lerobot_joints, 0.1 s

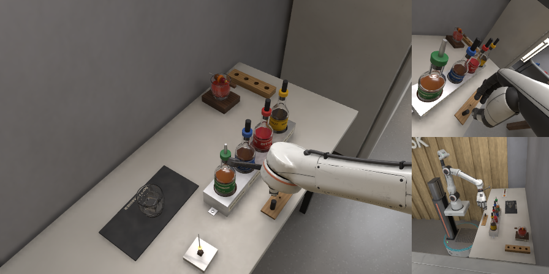R joints 5 -5 126 -62 64 78, 496 -155 136, 0 -1 -100, 26 -97 1, 21, tips 22 45 177, 33 87 178, 9 88 178, -14 57 94, -31 56 85. Torso joints 409. Base. Camera 318 362 916, 42 -52 -74, -79 -61 -3
{"j1.pos": 4.6, "j2.pos": -4.6, "j3.pos": 125.5, "j4.pos": -62.1, "j5.pos": 63.8, "j6.pos": 78.4, "grip.pos": 16, "thumb_x.pos": 21.6, "thumb_y.pos": 45.1, "thumb_z.pos": 176.7, "index_x.pos": 33.5, "index_y.pos": 87.4, "index_z.pos": 177.8, "middle_x.pos": 9.2, "middle_y.pos": 87.7, "middle_z.pos": 177.7, "ring_x.pos": -13.9, "ring_y.pos": 57.3, "ring_z.pos": 93.6, "little_x.pos": -30.5, "little_y.pos": 55.6, "little_z.pos": 84.6, "t1.pos": 408.6, "forward.pos": 0.0, "left.pos": 0.0, "turn_left.pos": 0.0}

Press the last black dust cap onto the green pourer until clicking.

{"j1.pos": 4.4, "j2.pos": -2.1, "j3.pos": 128.2, "j4.pos": -63.3, "j5.pos": 59.9, "j6.pos": 85.0, "grip.pos": 15, "thumb_x.pos": 21.4, "thumb_y.pos": 44.7, "thumb_z.pos": 176.8, "index_x.pos": 33.5, "index_y.pos": 87.4, "index_z.pos": 177.8, "middle_x.pos": 9.2, "middle_y.pos": 88.0, "middle_z.pos": 177.8, "ring_x.pos": -14.0, "ring_y.pos": 57.3, "ring_z.pos": 93.8, "little_x.pos": -29.6, "little_y.pos": 55.4, "little_z.pos": 84.0, "t1.pos": 408.7, "forward.pos": 0.0, "left.pos": 0.0, "turn_left.pos": 0.0}
